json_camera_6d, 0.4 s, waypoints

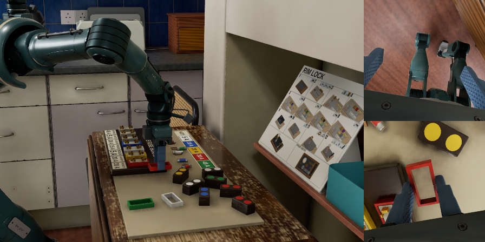R -64 121 1367, 0 96 27, 28 26 -92, 31. L -565 -254 1675, -1 96 27, 80 17 -57, 110. Base. Camera 1294, 1 -96 -27
{"right": {"position": [-0.064, 0.121, 1.367], "rotation": [0.960, -0.073, 0.270, 0.279, 0.264, -0.923], "gripper": 0.031}, "left": {"position": [-0.565, -0.254, 1.675], "rotation": [0.595, -0.216, 0.774, 0.804, 0.167, -0.571], "gripper": 0.110}, "base": [0.000, 0.000, 0.000]}

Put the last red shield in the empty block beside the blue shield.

{"right": {"position": [-0.094, 0.075, 1.416], "rotation": [0.960, -0.071, 0.270, 0.279, 0.263, -0.923], "gripper": 0.029}, "left": {"position": [-0.565, -0.254, 1.675], "rotation": [0.595, -0.216, 0.774, 0.803, 0.167, -0.571], "gripper": 0.110}, "base": [0.000, 0.000, 0.000]}
